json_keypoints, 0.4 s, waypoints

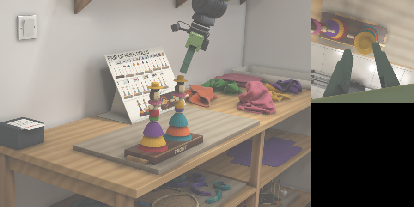R 1008 9 1078, 27 15 -95, 48 -88 -1, 36. Camera 95 1469 1389, 56 -79 -24, -81 -58 3
{"arm": {"points": [975.3, -9.2, 1191.8, 994.2, 33.9, 1077.9, 1021.2, -15.3, 1077.6]}}

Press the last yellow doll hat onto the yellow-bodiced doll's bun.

{"arm": {"points": [915.4, -1.3, 1243.5, 914.5, 54.8, 1125.9, 956.0, -37.8, 1125.3]}}
